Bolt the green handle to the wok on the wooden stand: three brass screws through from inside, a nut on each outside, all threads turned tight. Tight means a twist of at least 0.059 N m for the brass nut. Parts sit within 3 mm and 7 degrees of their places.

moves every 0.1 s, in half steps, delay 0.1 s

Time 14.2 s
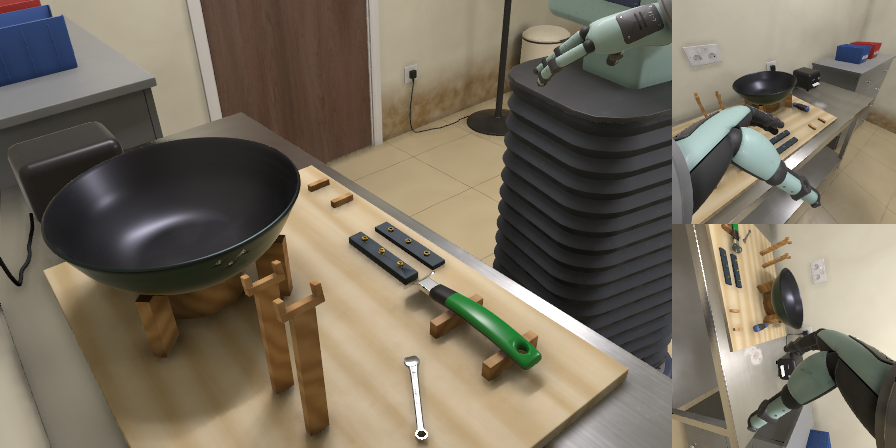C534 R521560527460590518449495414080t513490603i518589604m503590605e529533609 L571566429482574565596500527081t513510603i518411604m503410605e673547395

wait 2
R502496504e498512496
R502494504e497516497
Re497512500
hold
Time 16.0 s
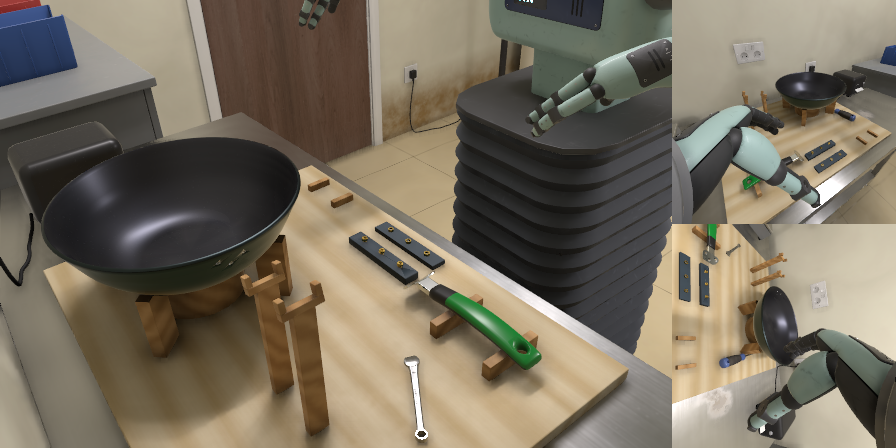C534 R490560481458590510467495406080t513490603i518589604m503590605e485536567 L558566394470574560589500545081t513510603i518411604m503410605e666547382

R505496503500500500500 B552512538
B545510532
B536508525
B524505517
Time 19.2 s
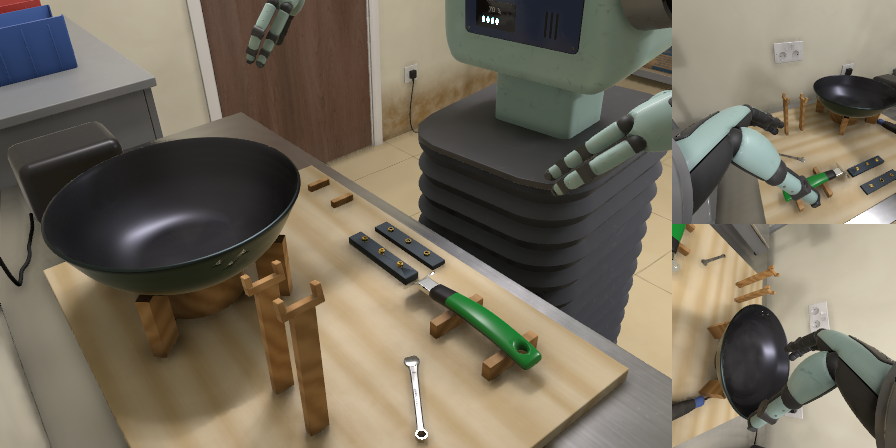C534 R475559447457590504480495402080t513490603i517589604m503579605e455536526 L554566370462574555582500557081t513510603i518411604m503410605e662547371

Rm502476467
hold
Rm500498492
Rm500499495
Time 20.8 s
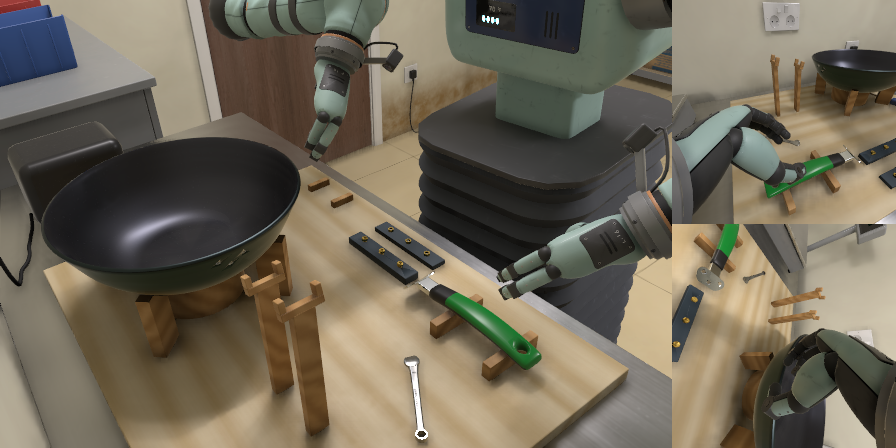C534 R490594428456590503496502400013t514521591i514557592m505536563e459566503 L541605374462574556582500557039t513484604i518434605m504431605e650574370

R541586506497490508500t499494500i500499500 L484532508
R540584510495490506500t500499500i500499500 L494514505
R536578512496490505500t500503500 L500500503498500499500
R529560512499490504500m500500501
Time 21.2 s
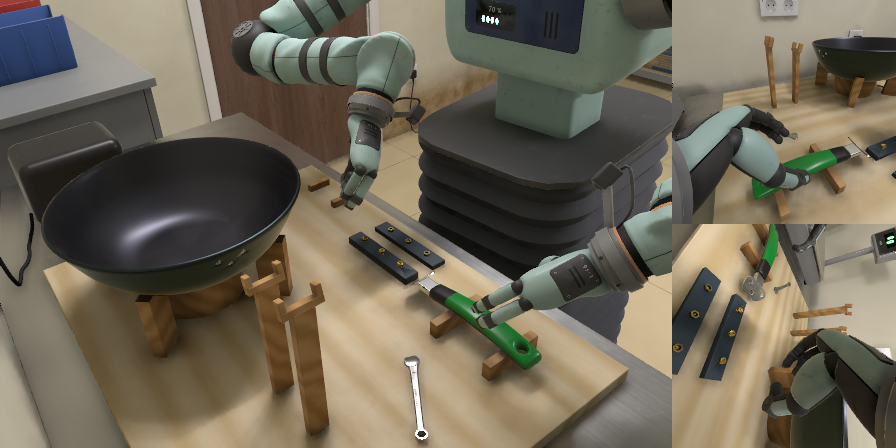C534 R497612429452587499503500400014t514519591i515555591m505536562e464578504 L538611375462574555582500557049t513491605i518430605m504430605e648578371

R518538509t500503499i500497499 L500496503
R509518504500498500500t501512495i502487494m500500498
Rt500501500i500500501m500501500
Ri499503501
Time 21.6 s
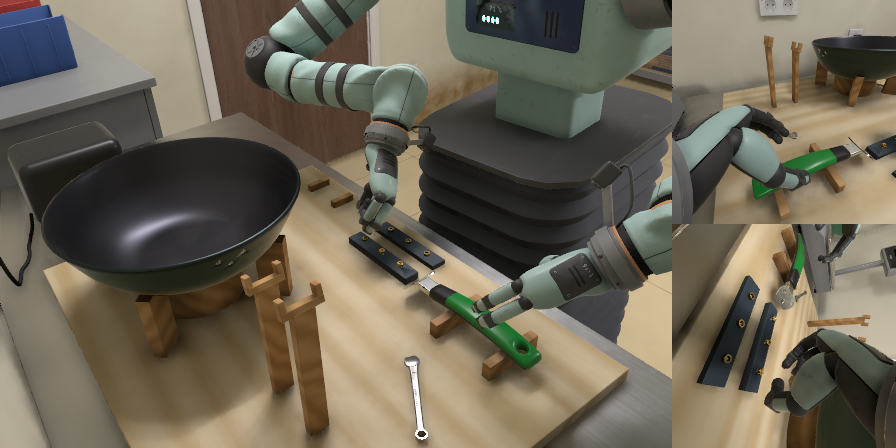C534 R502622430450586496508500400002t515528588i516548589m505536561e467584506 L538611375462574555582500557050t513491604i518430605m504430605e648578370

Ri499507503m500500501
Rt500498501 L499502504
L493518512
L488532519
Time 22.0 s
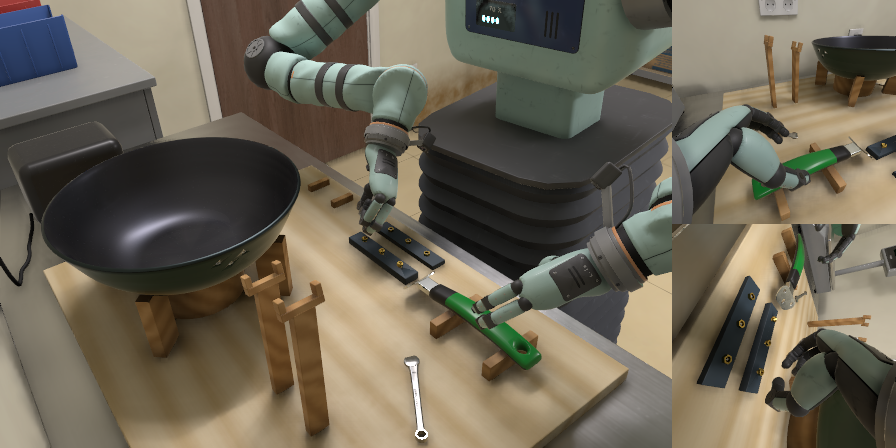C534 R502622430450587496508500400008t514525590i515554592m505537562e467584506 L538612375462574555582500557050t513491604i518430605m504430605e648578371

L485536519
L487536517
L492528514
L497518508
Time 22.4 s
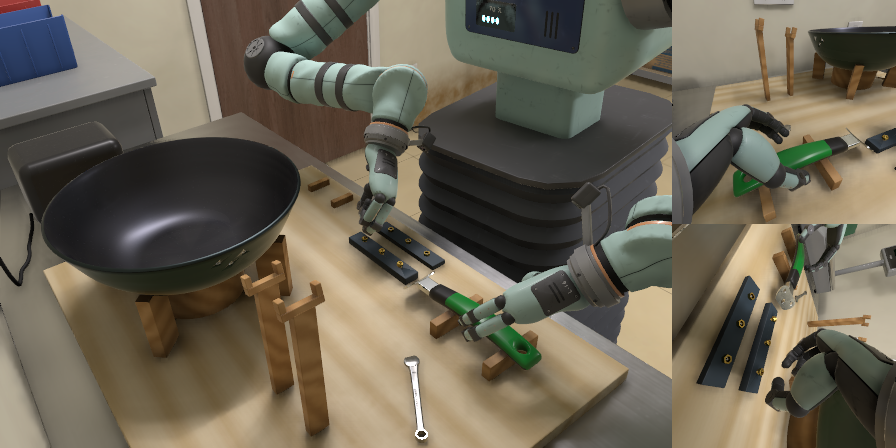C534 R502622430450587496508500400008t515525590i515554592m505536562e467584506 L535620379462574555582500557050t513491604i518430605m504430605e645585374

L499506504
hold
hold
Lt500496500i500505500m500504500
Lt500495500i500506500m500505500
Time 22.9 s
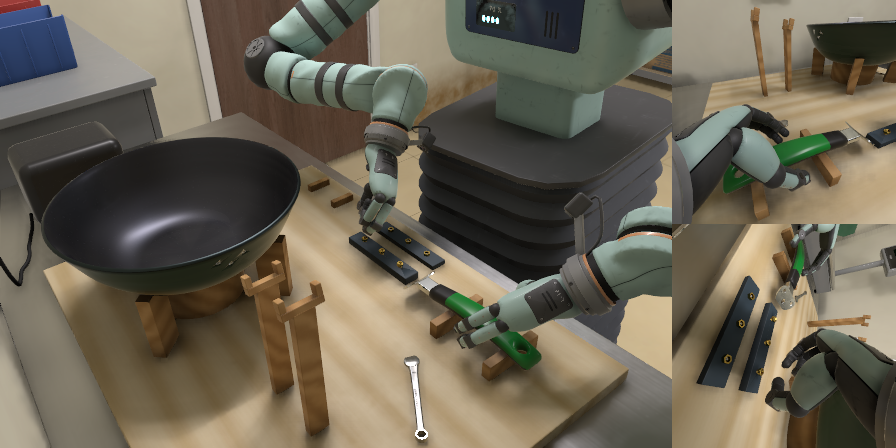C534 R502622430450587496508500400008t515525590i515554592m505536562e467584506 L535623379462574555582500557049t513491604i518430605m504430605e644587375

Lt500495500m500505500
Lt500496500i500505500m500505500
Lt500496500i500505500m500505500
Lt500496500m500505500
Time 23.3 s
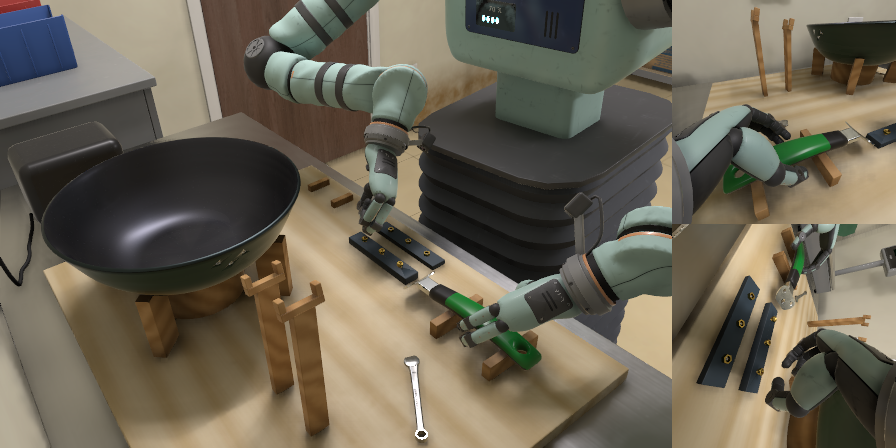C534 R502622430450587496508500400008t515525590i515554592m505536562e467584506 L535623379462574555582500557038t513486605i518436605m504436605e644587375

Lt500496500i500504500m500505500
Lt500496500i500504500m500505500
Lt500496500i500504500m500505500
Lt500496500i500504500m500505500
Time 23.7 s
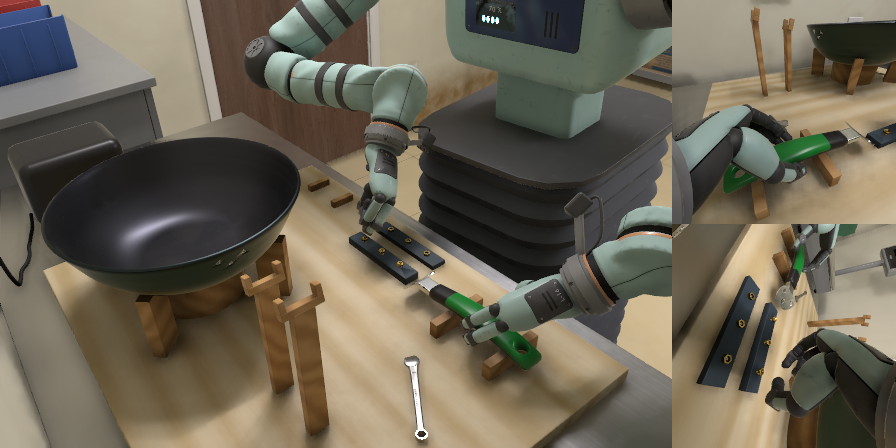C534 R502622430450587496508500400008t515525590i515554592m505536562e467584506 L535623379462574555582500557029t513482605i518441605m504441605e644587375

Lt500498500i500504500m500505500
Lt500497500i500501500m500501500
Lt501485496i500507498m500504498
Lt502474491i499514495m500507496
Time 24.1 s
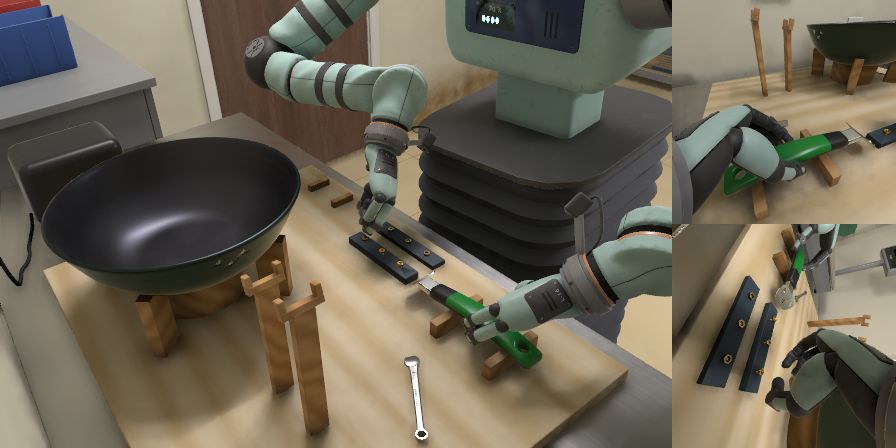C534 R502622430450587496508500400008t515525590i515554592m505536562e467584506 L535623379462574555582500557025t513482605i518444605m504445606e644587375

L500492503t503470488i499518493m500509495
L502480501t502472489m500510496
L501462498i500520493m501511496
L494438495498500499500
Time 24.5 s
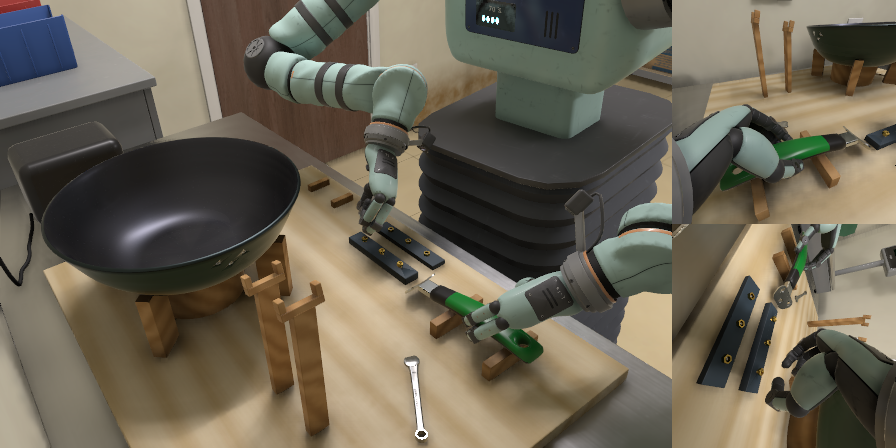C534 R502622430450587496508500400008t515525590i515554592m505536562e467584506 L535620379462574555582500557021t513478604i517443605m503446605e645585373

L482420491497500498500m501509497e480474467
L466414489494500495500
L449414484491500496500t507474490
L441418482489500494500
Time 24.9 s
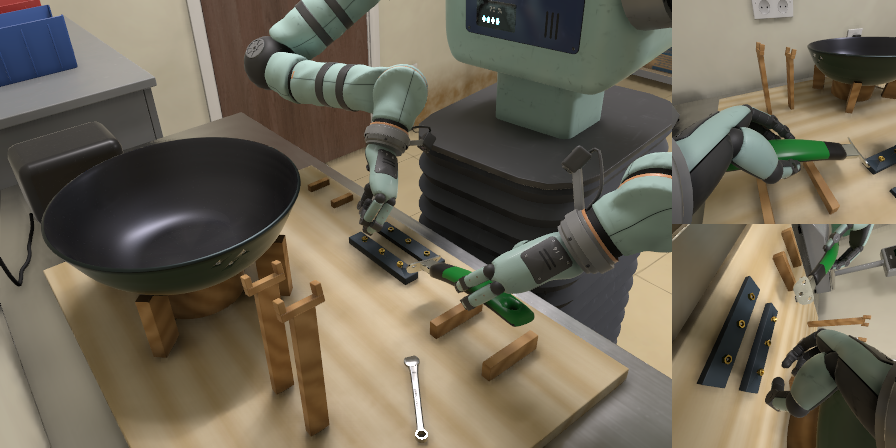C534 R502622430450586496508500400008t515525590i515554592m505536562e467584506 L531606377464577553582500557018t510476603i521444605m504447605e640580367

L437420480490500493500t508474490i496521492
L436422479489500494500
L433426479488500493500
L429438478489500494500
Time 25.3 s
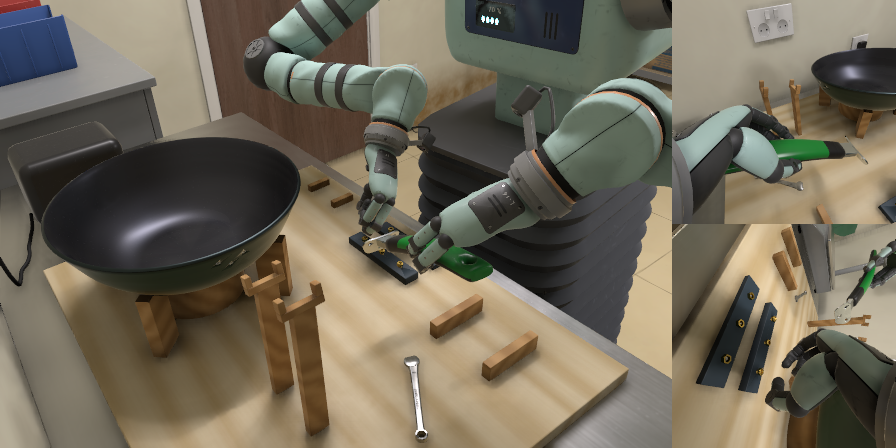C534 R502622430450587496508500400008t515525590i515554592m505536562e467584506 L515587371468583546582500557019t512477604i519443605m503449605e617569355

L421450475491500496500
L415466470491500496500
L413480466491500496500e402490506
L418494462492498497500e412498513
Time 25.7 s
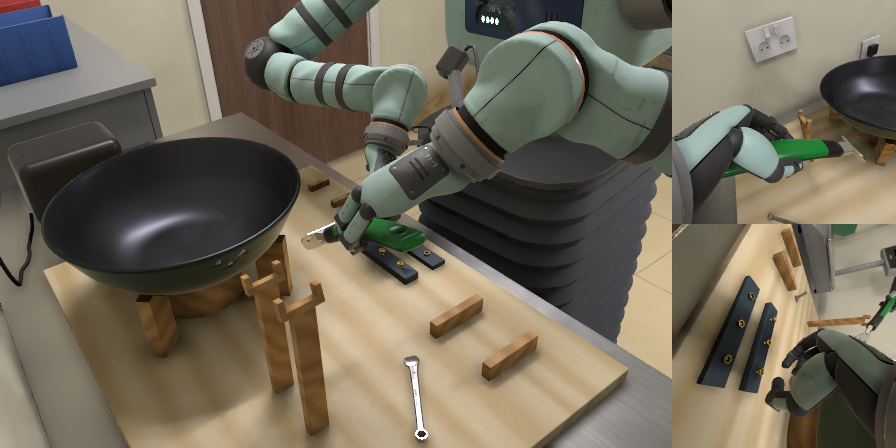C534 R502622430450587496508500400008t515525590i515554592m505536562e467584506 L497578364473587540582500557018t513477604i518443605m503449604e596564353

L430504467494498498500
L451506475
L472506484
L490504493
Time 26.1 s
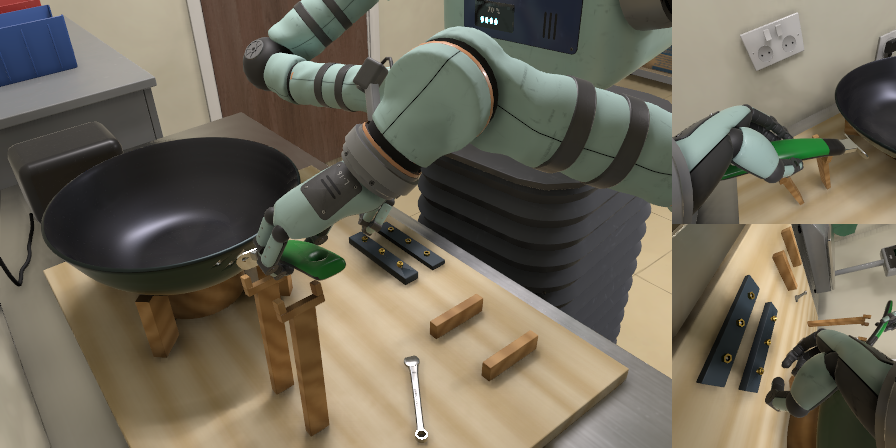C534 R501622430450587496508500400008t515525590i515554592m505536562e467584506 L484579358475589538582499557019t513477604i518443605m503449605e586563355

hold
Lt505473489i498522491m500505497
hold
L502498501502500501500
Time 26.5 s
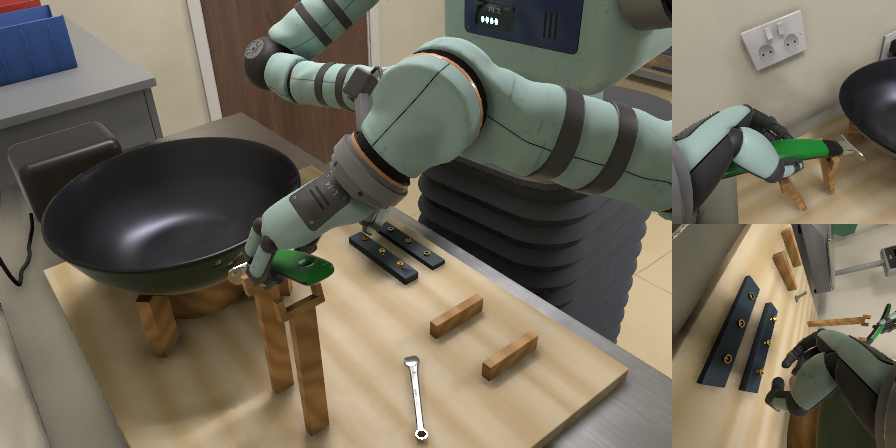C534 R502622430450587496508500400008t515525590i515554592m505536562e467584506 L483580356474589537582500557018t514477604i518443605m503449604e584564356

L502504501511500506500
L502508501519500512500t502474490m501503499
L502512501523498515500
L500514503525498517500t500474490
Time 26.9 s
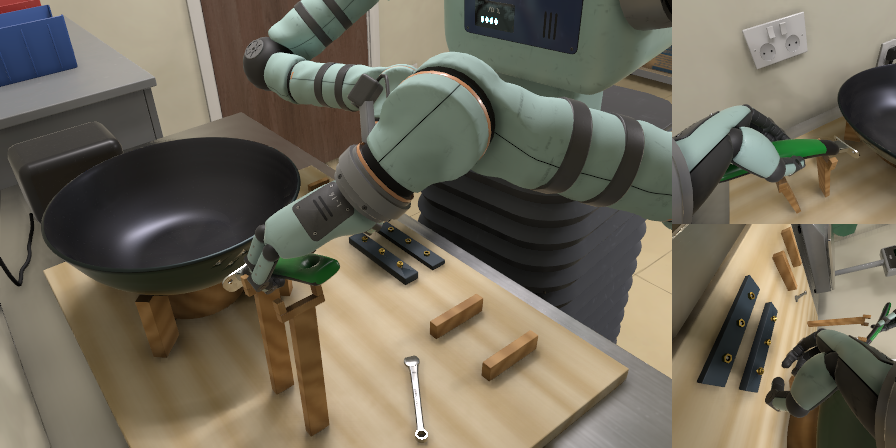C534 R502622430450587496508500400008t515525590i515554592m505536562e467584506 L482581356470585544582499557018t516477604i514442605m502450604e586566356

L500514503523498515500
L499516504519498512500
L497518508511500506500
L497516510
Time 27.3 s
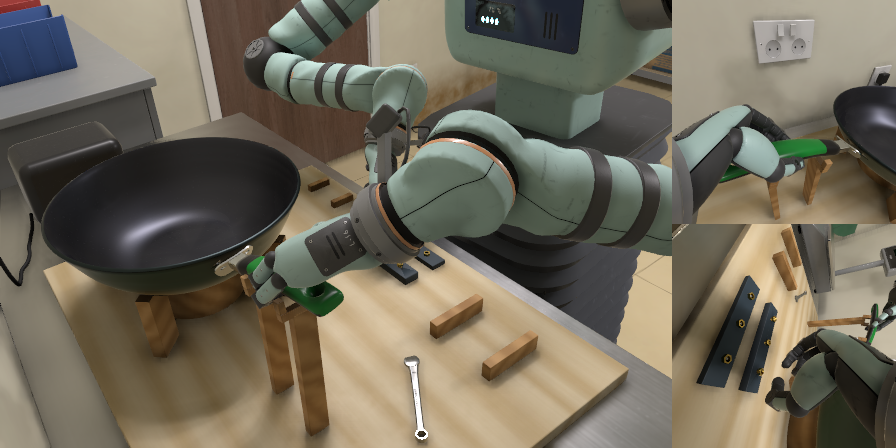C534 R502622430450587496508500400008t515525590i515554592m505536562e467584506 L482585357461572557582498558018t515476604i514442605m503450604e588573358

L496512512
L494508511t500474490m501504498
L496506509
L496504509
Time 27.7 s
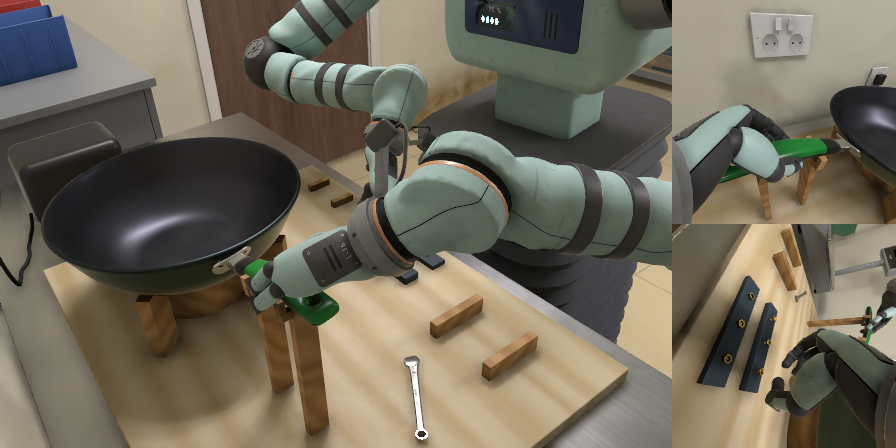C534 R502621430450587496508500400008t515525590i515554592m505536562e467584506 L481588359460571558582498558018t514476604i514443605m503450604e588575360

L496504509
hold
L499502504
hold
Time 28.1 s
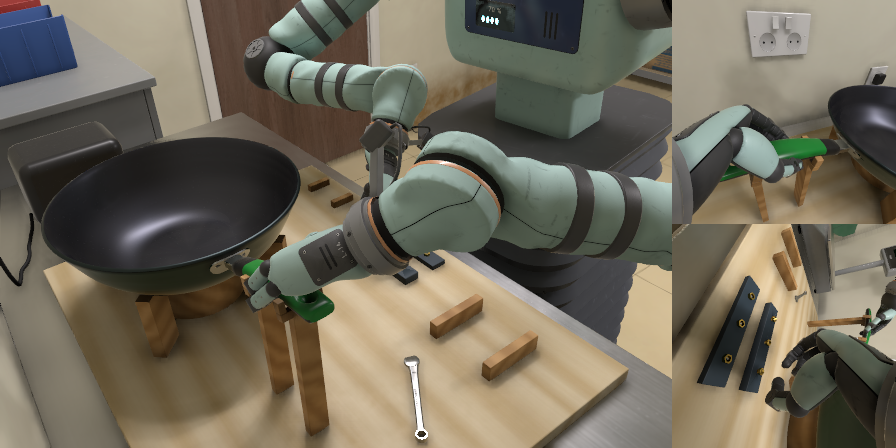C534 R502622430450587496508500400008t515525590i515554592m505536562e467584506 L480588360460571558582498558018t513477604i514443605m503450604e587576360

hold
L500500503
L499500504t500474489i503523491m501502499
L498500506
hold
Lt501474490i497520492m500504498
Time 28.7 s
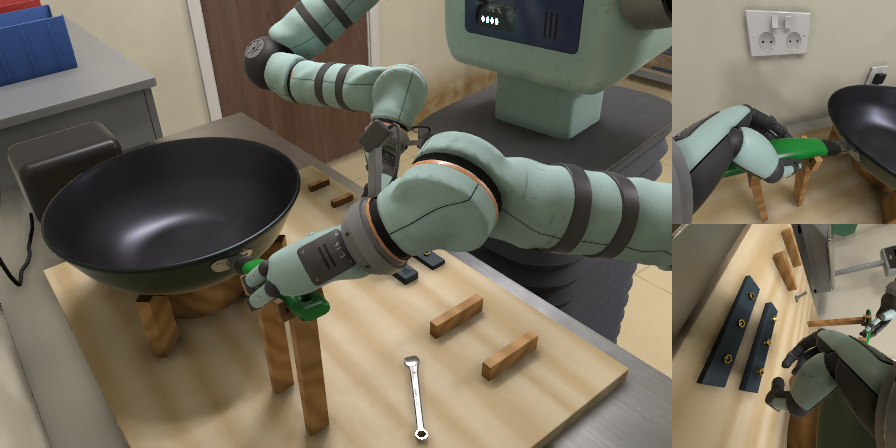C534 R502622430450587496508500400008t515525590i515554592m505536562e467584506 L480588361460571558581498558016t511476604i522444605m504451603e587576360

L501500506
Lt504475491
hold
Lt503481494i497516495
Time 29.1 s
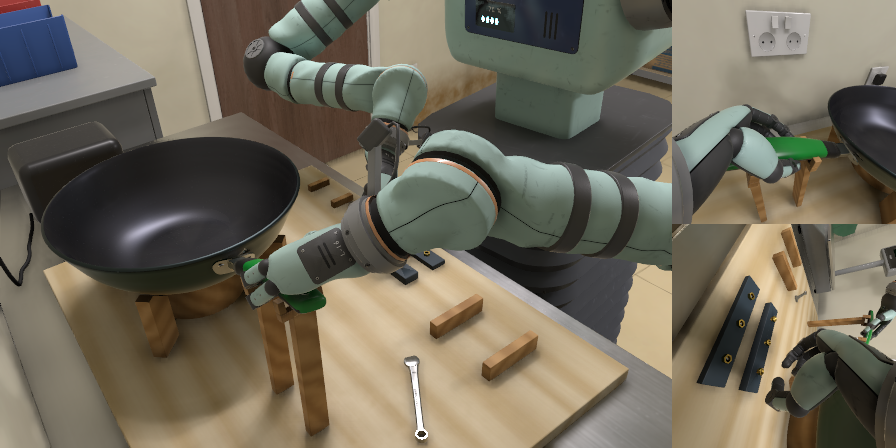C534 R502622430450587496508500400008t515525590i515554592m505536562e467584506 L479588361460571558581498558014t510476604i521443605m504454602e587576360

Lt501494498i499506499
Lt500501500i501500500m500499500
L499498504t499501500i501499500m500498500
Lt499501500i500499500m500497501
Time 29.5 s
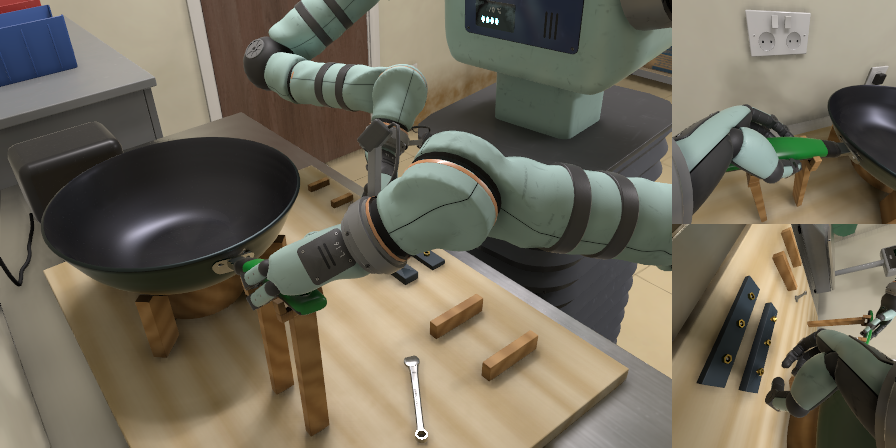C534 R502622430450587496508500400008t515525590i515554592m505536562e467584506 L479588361460571558581498558016t511477604i521442605m504454602e587576360

Lt499502500i500498500m500497501
L503496502t500505500i500494500m500492501
Lt501512500i499487500m500484502
Lt502511500i497489500m500481502
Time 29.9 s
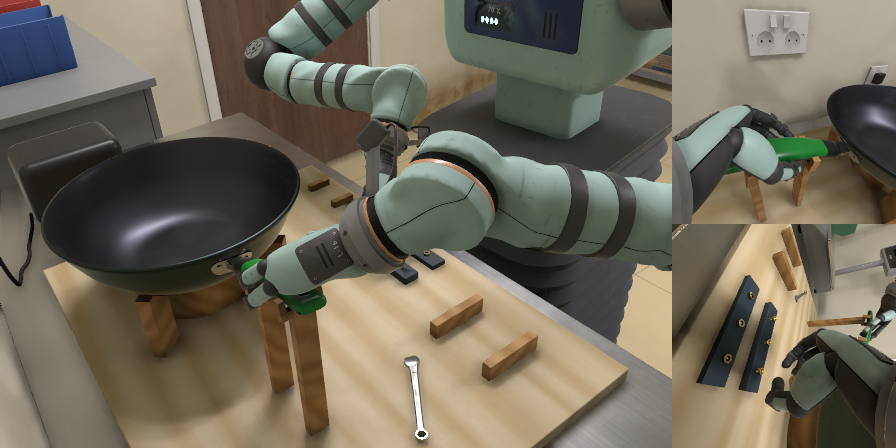C534 R502622430450587496508500400008t515525590i515554592m505536562e467584506 L479588361461571558582498558023t510480604i521439605m504450603e587576360

Li497494500m500484502
Li498501500m500493501
Li499502500
hold
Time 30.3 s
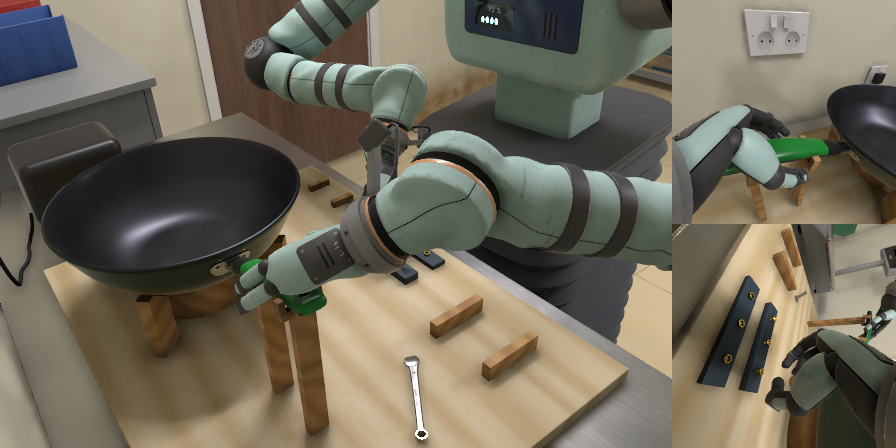C534 R502622430450587496508500400008t515525590i515554592m505536562e467584506 L479588361461571558582498558047t512490604i518430605m504431605e587576360

hold
hold
Lt501499501
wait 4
L502494501491500496500
L500492503481500488500
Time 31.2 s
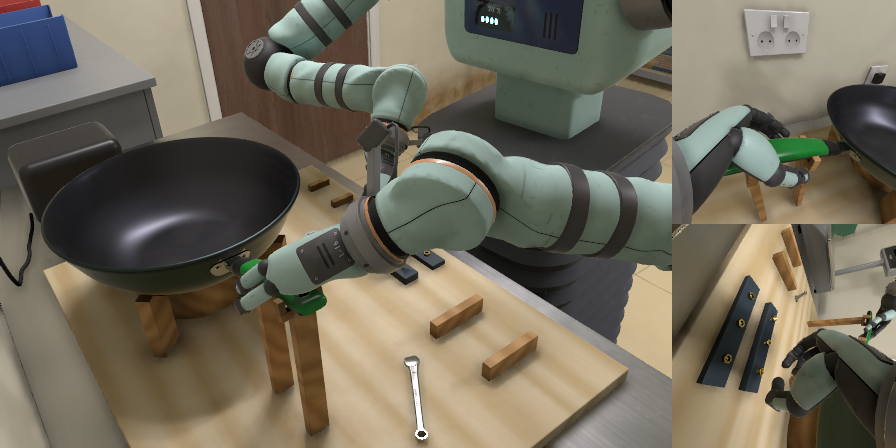C534 R502622430450587496508500400008t515525590i515554592m505536562e467584506 L479588361461571558582498558046t513490605i518431605m504431605e587576360

L500492503477500485500
L500492503473502482500
L500492503472502481500
L500490503472500481500
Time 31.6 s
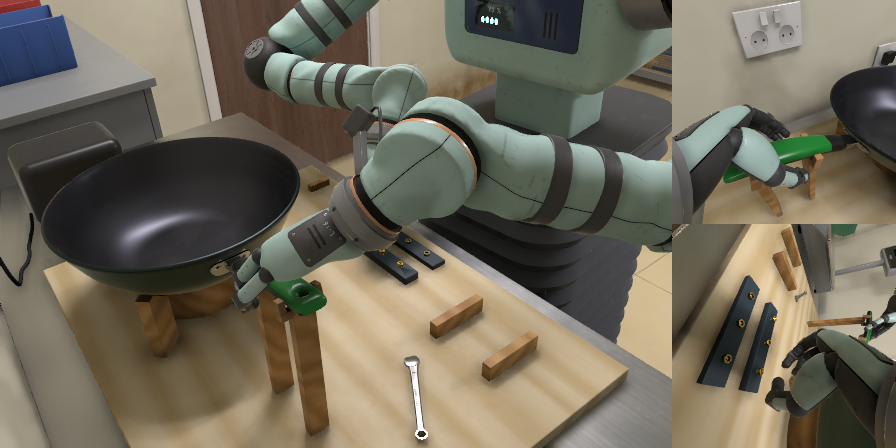C534 R502622430450587496508500400008t515525590i515554592m505536562e467584506 L480588361471585543582499557046t513490605i518431605m504431605e583569358

L500490503472500481500
L500492503472500481500
L502492504472502481500
L500492503473502482500
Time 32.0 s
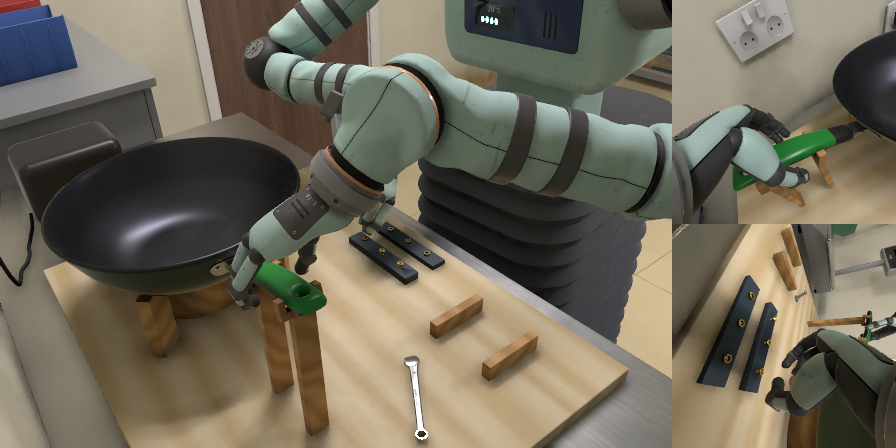C534 R502622430450587496508500400008t515525590i515554592m505536562e467584506 L480587360484596524582499558046t513490605i518431605m504431605e578562358

L499492504473500482500
L499492504473500482500
L500492503475502483500
L500494503480500487500
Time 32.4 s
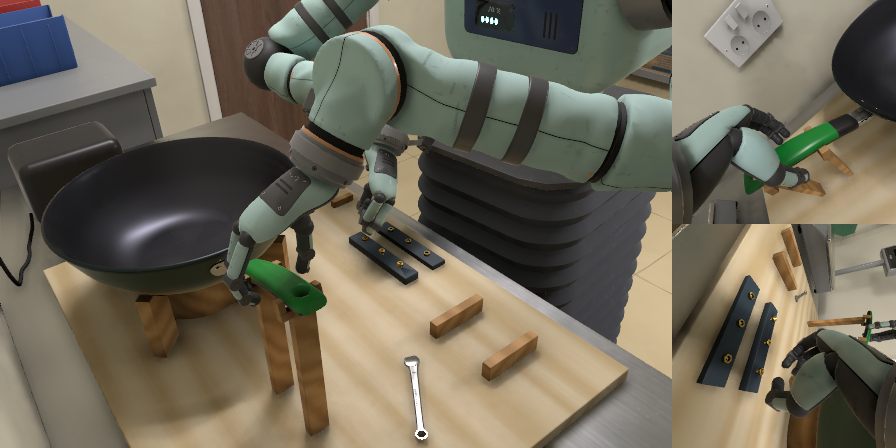C534 R502622430450587496508500400008t515525590i515554592m505536562e467584506 L480586360498600504582500557046t513490605i518431605m504431605e572557359

L502496504488500493500
hold
hold
L503496500500500500500
